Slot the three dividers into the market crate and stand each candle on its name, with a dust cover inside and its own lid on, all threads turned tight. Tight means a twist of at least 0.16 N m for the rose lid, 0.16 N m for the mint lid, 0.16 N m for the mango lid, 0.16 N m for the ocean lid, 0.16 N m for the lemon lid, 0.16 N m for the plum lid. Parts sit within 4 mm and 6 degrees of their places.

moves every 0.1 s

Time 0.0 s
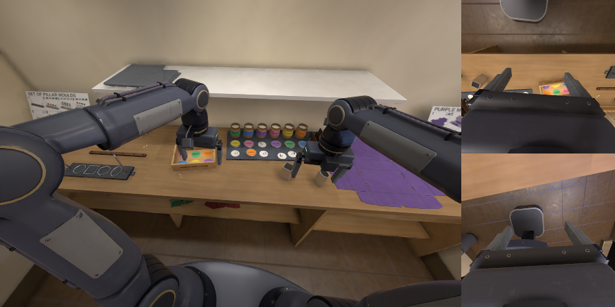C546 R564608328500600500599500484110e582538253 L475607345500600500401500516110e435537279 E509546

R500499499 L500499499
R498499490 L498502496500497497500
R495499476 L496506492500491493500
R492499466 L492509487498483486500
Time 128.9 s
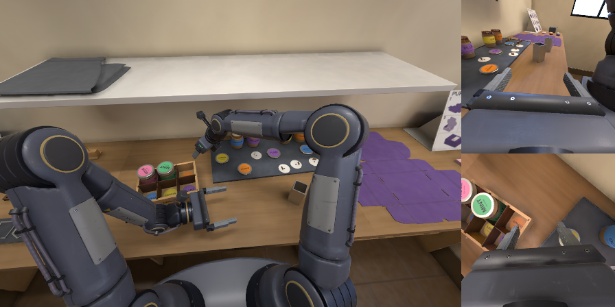C547 R471630376455585527560506580079e550551312 L500634317595514529529500404110e425550291 E492546

R552502520501508498500
R553501521502508498500
R552501521503507499500
R551500522504507499500e524501495
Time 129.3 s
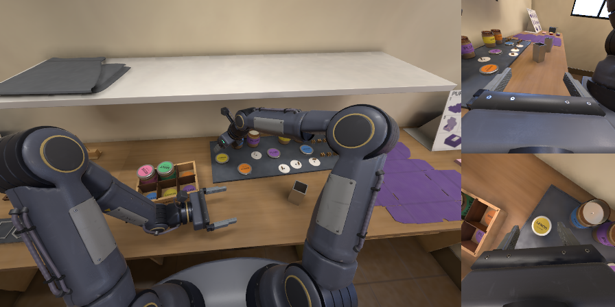C547 R493631386460585535569503573079e560550309 L500634317595514529529500404110e425550291 E492546

R551500522504508499500
R551500521504508499500
R550499521504507500500
R552498521504508500500
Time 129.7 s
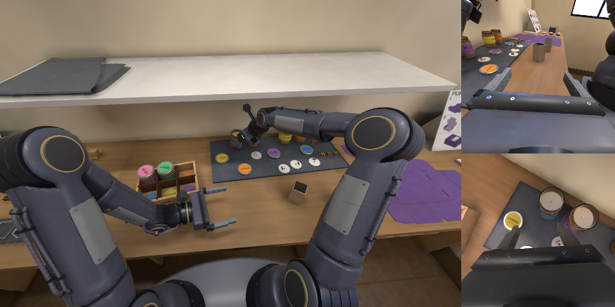C547 R514631395465583543576499565079e569551307 L500634317595514529529500404110e425550291 E492546

R553497522504508500500
R552497521504508500500
R554497521504508500500
R554497521504508501500
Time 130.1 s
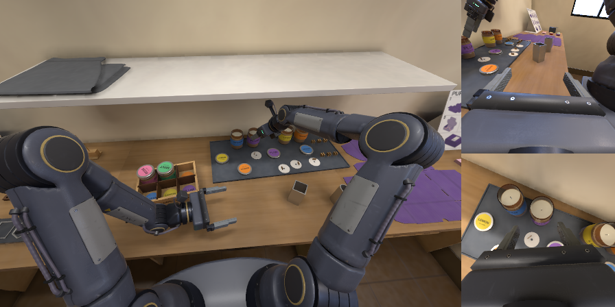C547 R536630405470580552583495555079e576553305 L500634317595514529529500404110e425550291 E492546

R554496521504508501500
R554496521504508501500
R555496520503508500500
R554496519502507500500
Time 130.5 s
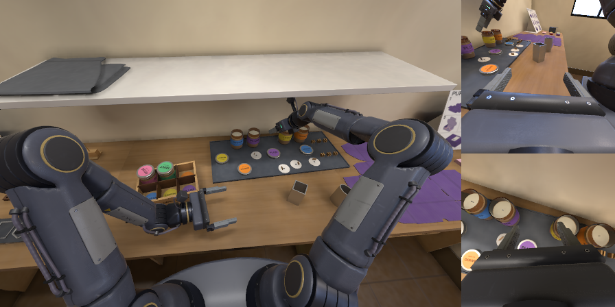C547 R559629414475577558589494545079e583557306 L500634317595514529529500404110e425550291 E492546

R554497519500507501500
R554497519499508501500
R553498519496508500500
R551499518493507500500
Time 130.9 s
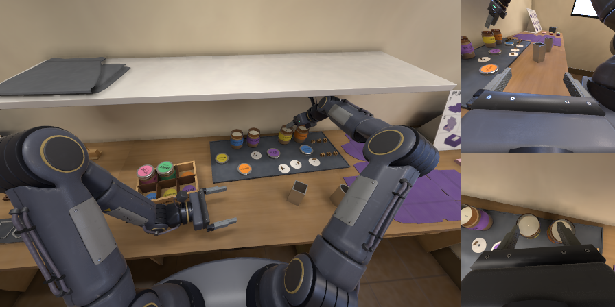C547 R582628422481580557593497536079e588564311 L500634317595514529529500404110e425550291 E492546

R544502516490506499500
R533504511489505499500
R516504506492503499500
R505504501
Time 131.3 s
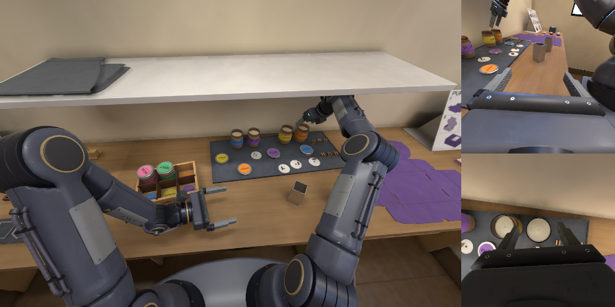C547 R594631427484587547595501531079e586577322 L500634317595514529529500404110e425550291 E492546

hold
R500500499
hold
hold
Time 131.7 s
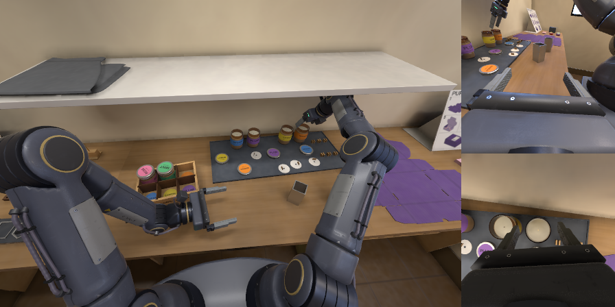C547 R594631427484587548595500531079e586577322 L500634317595514529529500404110e425550291 E492546

hold
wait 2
R498498498
hold
hold
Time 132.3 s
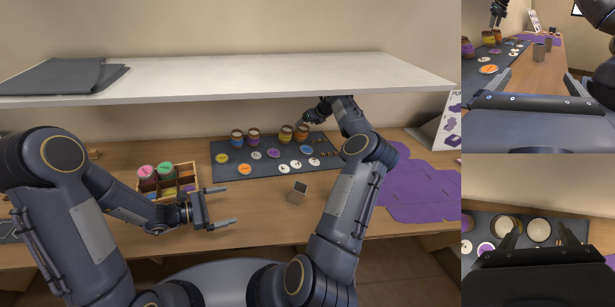C547 R593631427484587548595500531079e586577322 L500634317595514529529500404110e425550291 E492546

R499499499
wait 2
R500503499
R500509498
R500517498
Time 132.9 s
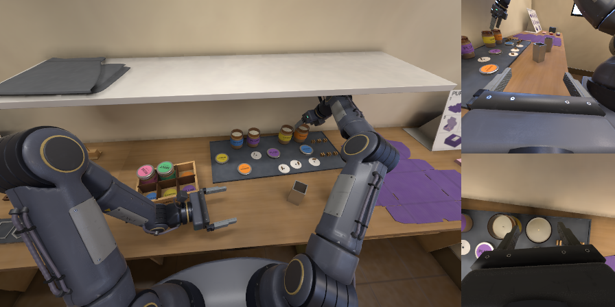C547 R594634426485587548595500531079e586577322 L500634317595514529529500404110e425550291 E492546

R499521499
R499520499
R499516499
R500509499
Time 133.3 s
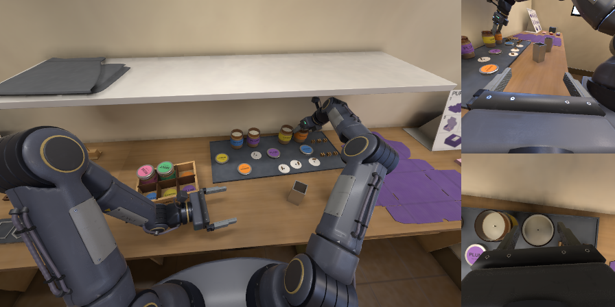C547 R593642426484587548595500531079e587579322 L500634317595514529529500404110e425550291 E492546

R500505499
R499502499
hold
R499499499
R500499498500500500460
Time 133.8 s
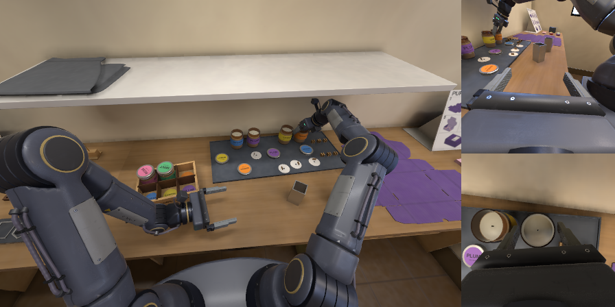C547 R593643427485587548595500531079e587580322 L500634317595514529529500404110e425550291 E492546

R500499498500500500460
R499498499500500500460
R499498499500499500460
R499498499501499500490
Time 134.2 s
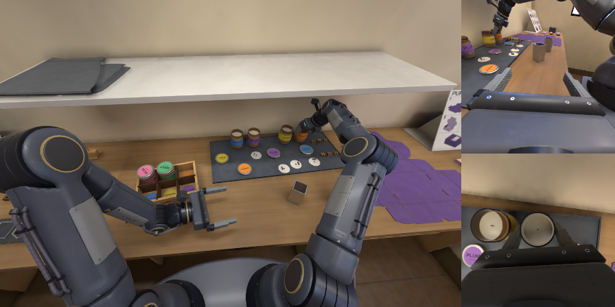C547 R594643426484587547595500531065e588580322 L500634317595514529529500404110e425550291 E492546

R499498499501500500490
R499497499500501500490
R499493499
R500485498501499500500
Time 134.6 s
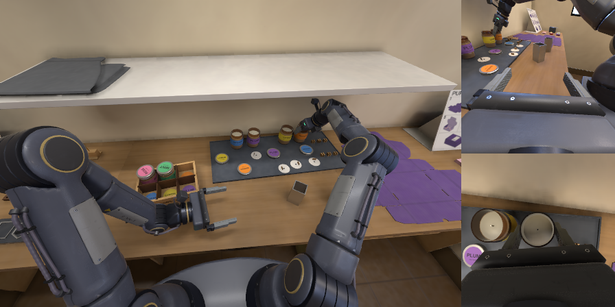C547 R593643426484587547595500531065e587580322 L500634317595514529529500404110e425550291 E492546

R502476494504497499500
R502470488507494498500
R498471475506490497500
R491476462503486496500
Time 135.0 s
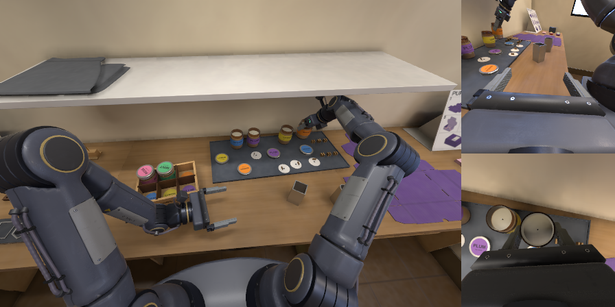C547 R594633421482584552592496539065e590571314 L500634317595514529529500404110e425550291 E492546

R480485454500484496500
R471493451498484496500
R465499451496484495500e500476470
R461501452495483495500
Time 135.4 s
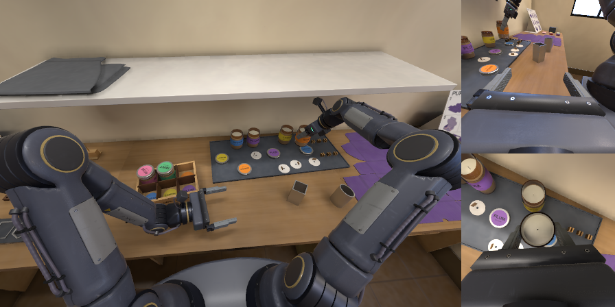C547 R584630402477586546580491559065e592558299 L500634317595514529529500404110e425550291 E492546

R459500455494483496500
R458499456494484497500
R457498456494483498500
R458497457494483499500
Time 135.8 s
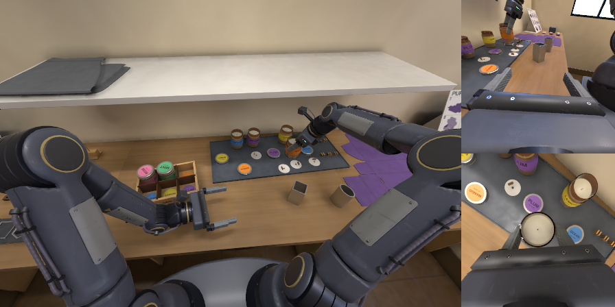C547 R567630383472590532563492577065e589551290 L500634317595514529529500404110e425550291 E492546

R457497456494483499500
R457496456494483499500
R457495456495483500500
R458495456495483501500
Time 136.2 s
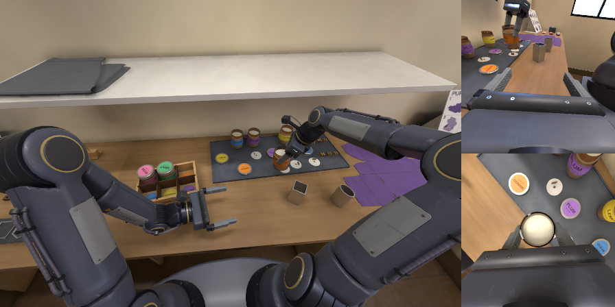C547 R549629365467593517542498591065e585546284 L500634317595514529529500404110e425550291 E492546

R458495457496483501500
R459495457497483502500
R459495457497483503500
R460495457497483503500
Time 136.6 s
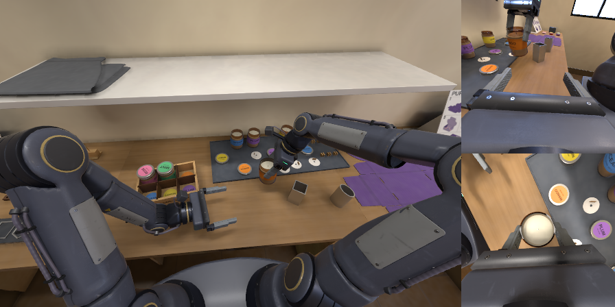C547 R532628347462592504519504598065e582542278 L500634317595514529529500404110e425550292 E492546

R459495457498483504500
R459495457499484504500
R459495458500484505500
R459496460501484505500
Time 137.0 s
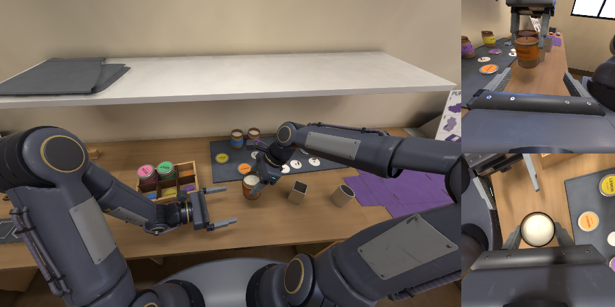C547 R515626329458590493494506600065e580540275 L500634317595514529529500404110e425550292 E492546

R460497465501484506500
R460498471502484506500 L500500499500500500470
R463500479503487505500
R469501486503492504500 L500499499500500500460
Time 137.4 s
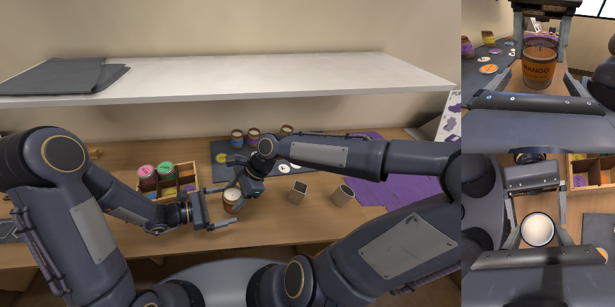C547 R498626317454587485472501596065e579541279 L500634317595514529529500404110e425550292 E492546

R482503493501496502500 L500499499500500500460
R494504498 L500499499501500500460
R500503500 L500500499501500500460
L500500499500500500460
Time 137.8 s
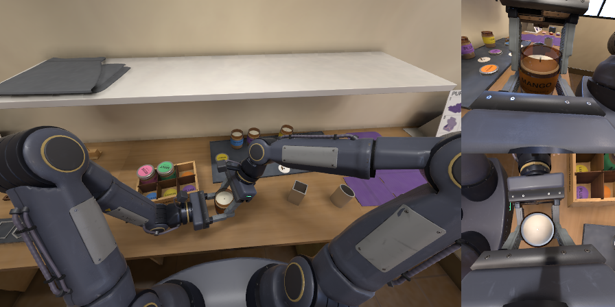C547 R494628315453587484469500595065e579542283 L500634317595514529529500404066e425550292 E492546

L500499499500500500490
L499499500500500500490
R500499499 L499499499500500499490
hold
hold
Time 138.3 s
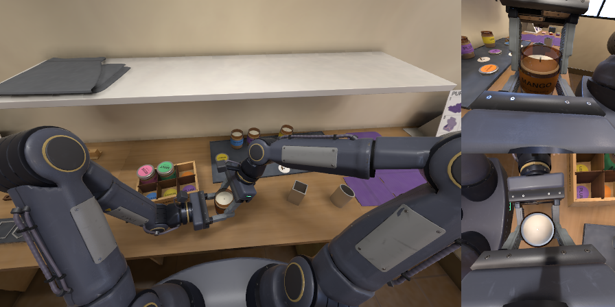C547 R494628315453587484469500595065e578542284 L500634317595514529529500404066e425550292 E492546

L500499500500500500500
hold
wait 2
R500500499500500500517
hold
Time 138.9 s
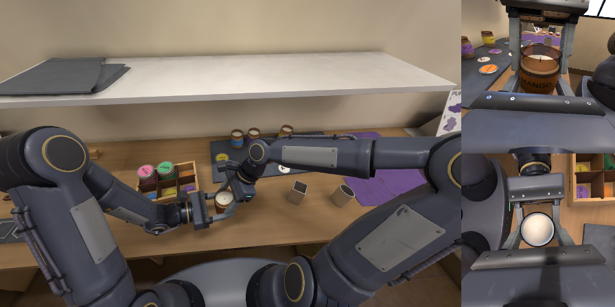C547 R494628315453587484469500595065e579542284 L500634317595514529529500404066e425550292 E492546

hold
hold
L500498498
hold
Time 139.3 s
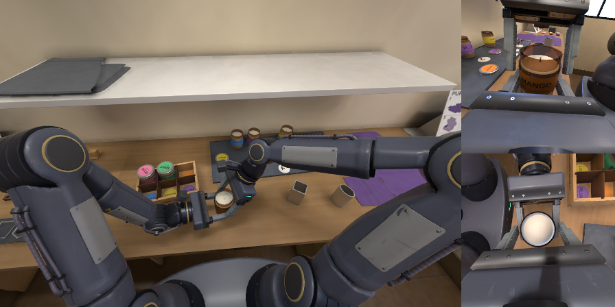C547 R494628315453587484469500595082e579542284 L500634317595514529529500404066e425550292 E492546

R500496499
R500489499
R500481499
R500473499
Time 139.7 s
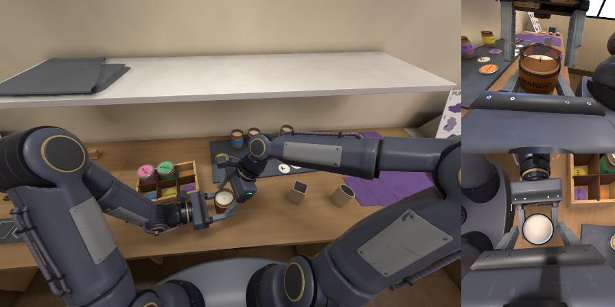C547 R494623315453587484469500595082e578541281 L500634317595514529529500404066e425550292 E492546

R504473503501499500500
R510480511503496499500
R517491521505493497460
R522502530507489494460e506508519
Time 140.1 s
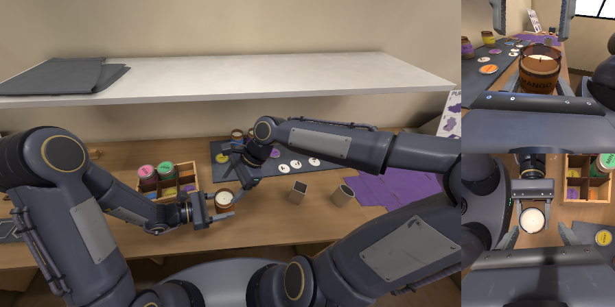C547 R499616322456589486462496592082e578540277 L500634317595514529529500404066e425550292 E492546

R525512537508487493460e507512529
R525521541509487493500e507514534
R524526543509487493500e505516535 L500499499
R523529545508486493460
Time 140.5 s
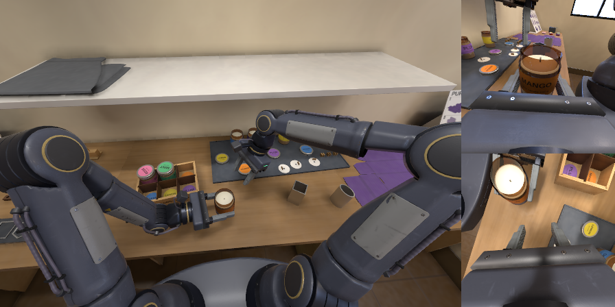C547 R509625340468594489444490582047e581546291 L500634317595514529529500404066e425550292 E492546

R522528545508486493466
R521528546508486493500
R520527548507485492500
R518525549507485492500
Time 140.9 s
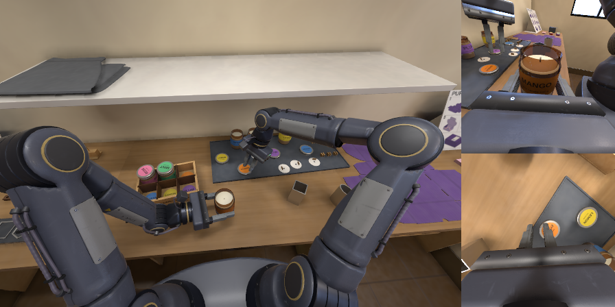C547 R518637360480598493426490567020e580556307 L500634317595514529529500404066e425550292 E492546

R517522549506486492500
R517521550506486492500
R516518550505486492500
R516513549505485492500
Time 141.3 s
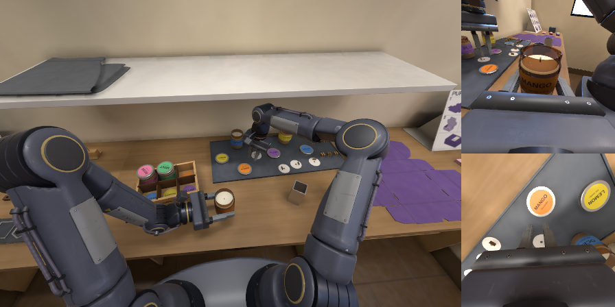C547 R525646381492600497413495549020e575567320 L500634317595514529529500404066e425550291 E492546

R513509544504487493500
R510506538503490494500
R507506526502494496500
R502505511
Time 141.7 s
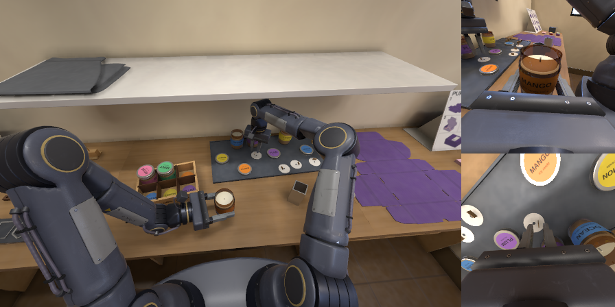C547 R529649395500600499407500538020e569576329 L500634317595514529529500404066e425550291 E492546

R500503502
hold
R500500499501500500500
hold
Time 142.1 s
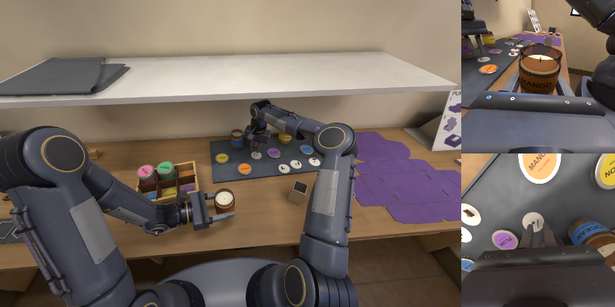C547 R529650396500600500407500538020e568576329 L500634317595514529529500404066e425550291 E492546

hold
hold
R499503499
R500506499
R500508499
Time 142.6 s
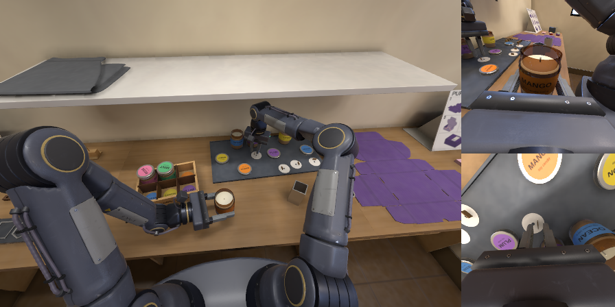C547 R529652396500600500407500538020e569577329 L500634317595514529529500404066e425550291 E492546

R500508499
R500507499
R500505499
hold
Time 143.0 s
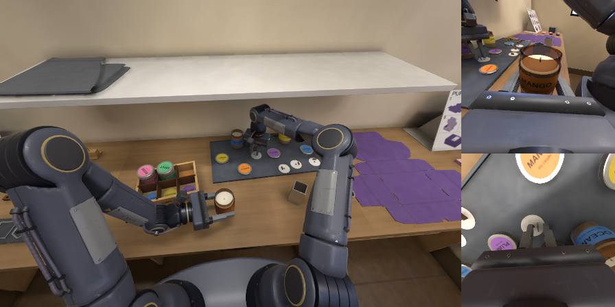C547 R529655396500600500407500538020e569578330 L500634317595514529529500404066e425550291 E492546

hold
R500499499500500500480
hold
hold
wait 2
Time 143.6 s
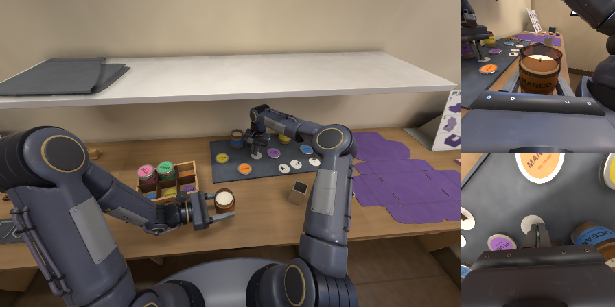C547 R529655396500600500407500538001e569578330 L500634317595514529529500404066e425550291 E492546

hold
hold
R500494499
R500487497
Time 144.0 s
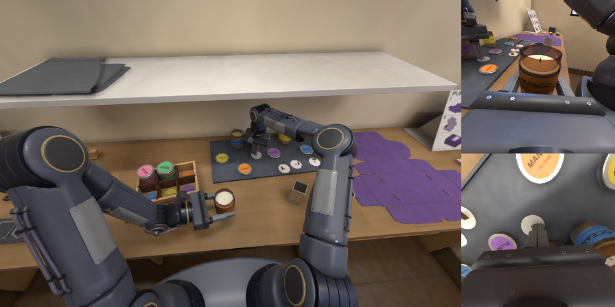C547 R529654396500600500407500538000e569578330 L500634317595514529529500404066e425550291 E492546

R497480485499499500500
R494477470
R492477457498499501500
R490479449496499501500e515476477
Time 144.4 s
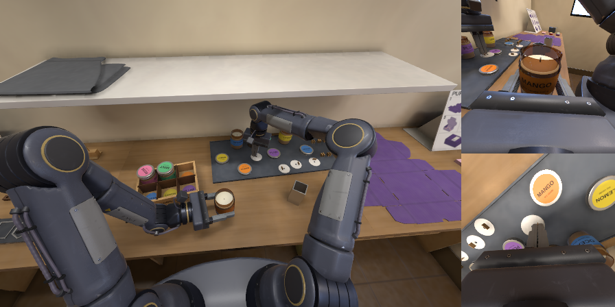C547 R527645382499600498407500536000e572569323 L500634317595514529529500404066e425550292 E492546

R488482446495499501500
R486483444495498501500
R485483444496498502500
R485482444496499502500
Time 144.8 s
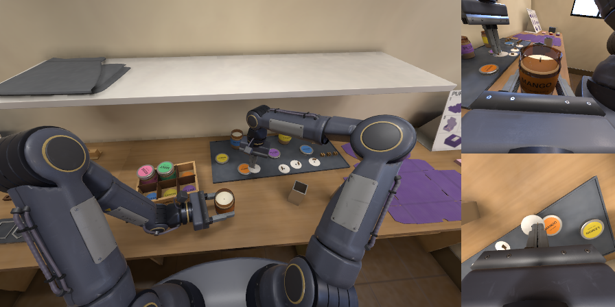C547 R521638359497600492406500534000e576559313 L500634317595514529529500404066e425550292 E492546

R485482446495499502500
R484480446495498501500
R483474451495498501500
R480466455495498502500
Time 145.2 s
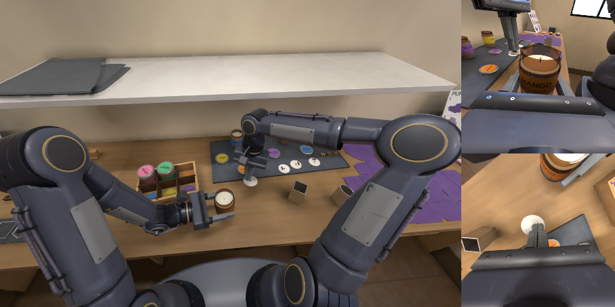C547 R515628338496599486405501532000e577550302 L500634317595514529529500404066e425550292 E492546

R477460465496499502500
R473457472496499502500
R466465472495498502500
R462477468495498502500
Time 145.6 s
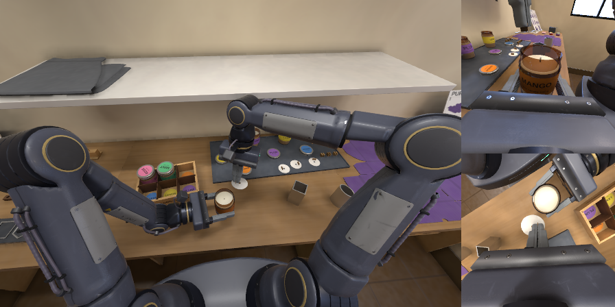C547 R502613325494598480405500530000e574546297 L500634317595514529529500404066e425550292 E492546

R463491469
R470502474498499501500
R484507485
R495507495
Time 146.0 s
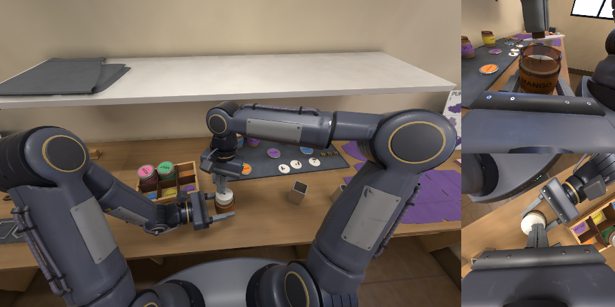C547 R492614316493597477404500529000e568546300 L500634317595514529529500404066e426550292 E492546

R500504499
hold
hold
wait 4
R501500500
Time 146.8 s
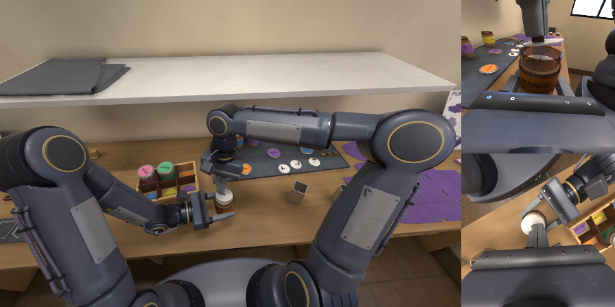C547 R492615317493597477404500529000e568546301 L500634317595514529529500404066e425550292 E492546

hold
hold
hold
R500503498499500500500
R500507498
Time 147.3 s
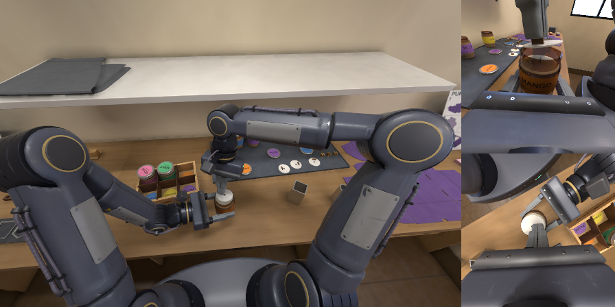C547 R492616317493597476404500529000e568547301 L500634317595514529529500404066e425550292 E492546

R500509500
R500508501
R500507500
R500506499501500500500
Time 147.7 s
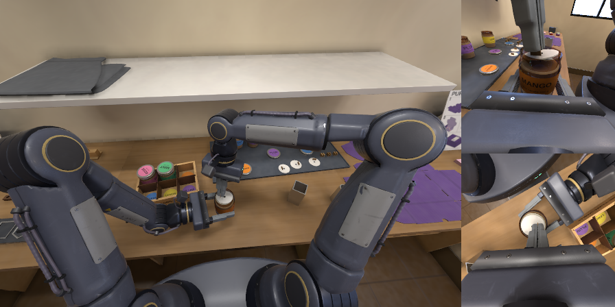C547 R492619317493597476404500529000e568547302 L500634317595514529529500404066e425550292 E492546

R501506498507500498500
R500505498513500496500
R499504497516500496500
R499503498515500496500
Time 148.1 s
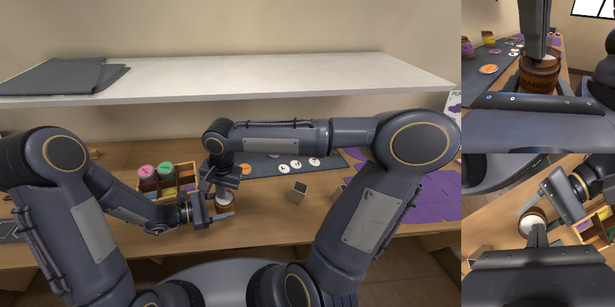C547 R492621317498600494404499529000e566545299 L500634317595514529529500404066e425550292 E492546

R500502498509500497500
hold
hold
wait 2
R501500499500500500510
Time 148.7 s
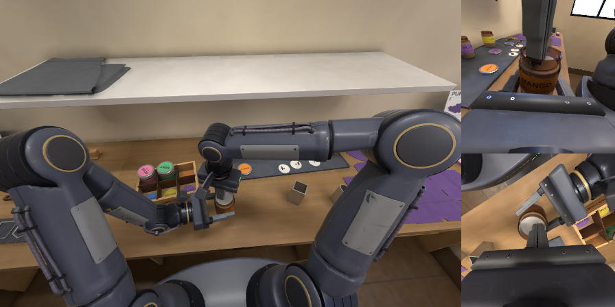C547 R492622316500600499404500529000e565543297 L500634317595514529529500404066e425550292 E492546

R501500499500500500508
hold
hold
R500494499
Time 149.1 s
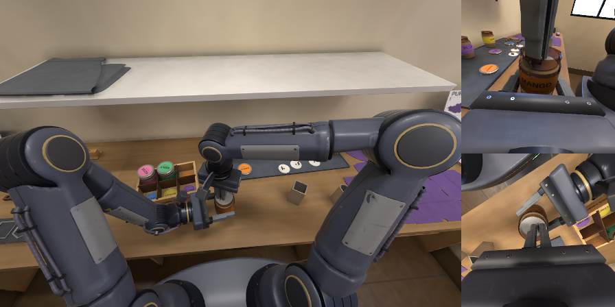C547 R492622316500600499404500529007e565543297 L500634317595514529529500404066e425550292 E492546

R500485499
R503481505
R508483516500498500500
R514491527500496500540
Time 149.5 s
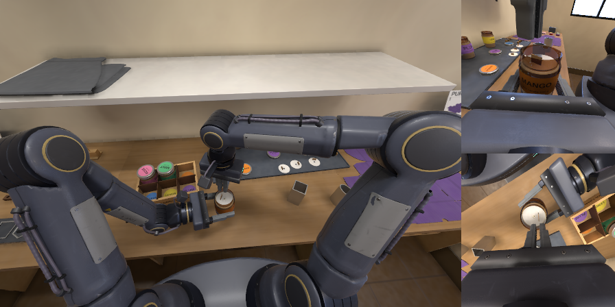C547 R494615321499600499404500527007e567543295 L500634317595514529529500404066e425550292 E492546

R517501533501494500540
R520512536501492500540e509511515
R521524539500492500540e509515520
R521532540500492500540
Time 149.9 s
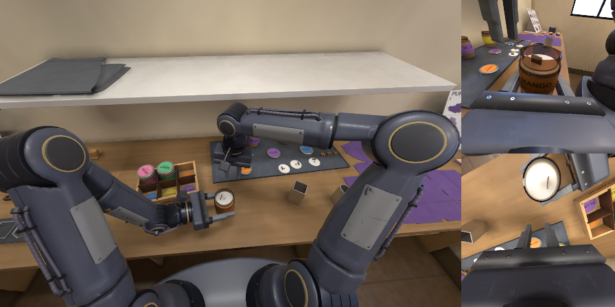C547 R502622337499600499401500517034e570547300 L500634317595514529529500404066e425550292 E492546

R520535540501492500540
R519535540501492500538
R518534542501492500500
R516532542501492500500
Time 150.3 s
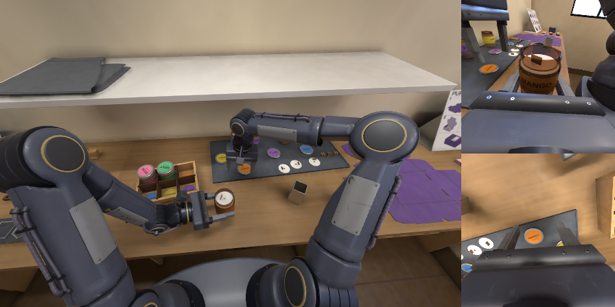C547 R510637355500600499400500505079e572555311 L500634317595514529529500404066e425550292 E492546

R515530540501492500500
R514527536501493500500
R512523531501495499500
R507517521501497499500
